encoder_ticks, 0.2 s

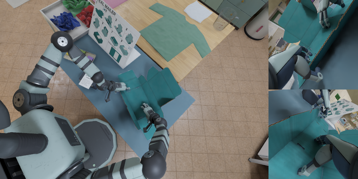R joints 114 20 13 89 -19 -26 -77, 507 -131 868, -8 3 -100, 27 96 1, 81, tips 13 -17 99, 17 93 101, 1 99 98, -11 99 97. L joints 114 26 43 121 28 35 -33, 477 85 891, 8 -2 -100, -92 38 -9, 29, tips 12 -11 91, 13 -68 91, 5 -36 62, -9 -34 56. Torso joints 745. Base. Camera 310 -179 1814, 25 23 -94, 79 -61 6
3349,2272,2201,3061,1830,1752,1174,81,13,-17,99,17,93,101,1,99,98,-11,99,97,3348,2347,2532,3421,2365,2445,1672,29,12,-11,91,13,-68,91,5,-36,62,-9,-34,56,745,0,0,2048

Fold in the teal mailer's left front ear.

3321,2265,2200,3043,1835,1742,1175,81,13,-7,102,17,89,102,3,93,102,-10,99,97,3355,2410,2493,3410,2308,2416,1584,29,12,-10,90,13,-69,91,5,-36,63,-9,-34,56,744,0,0,2048
